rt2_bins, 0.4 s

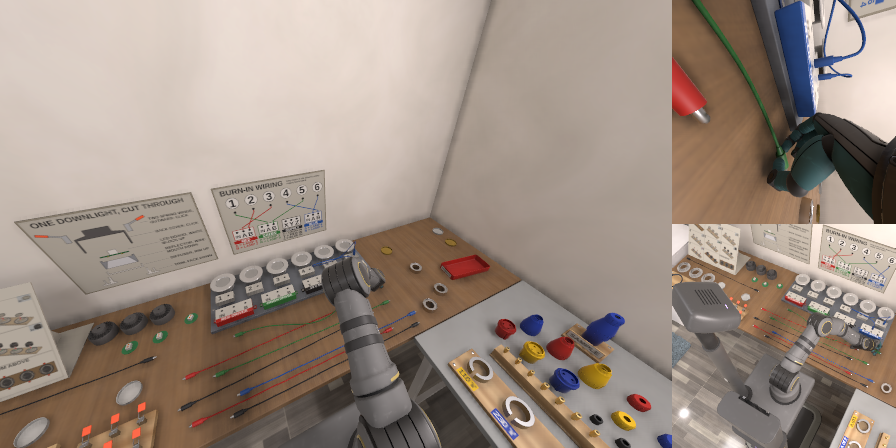R 530 -318 1, -7 -54 -84, 99 -14 0, 4, tips 14 26 91, 15 48 91, 5 36 62. Base. Camera 20 122 756, 75 -34 -57, -42 -91 0

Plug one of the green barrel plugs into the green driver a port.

0 128 128 128 128 128 128 244 129 129 128 128 129 129 128 128 128 128 128 128
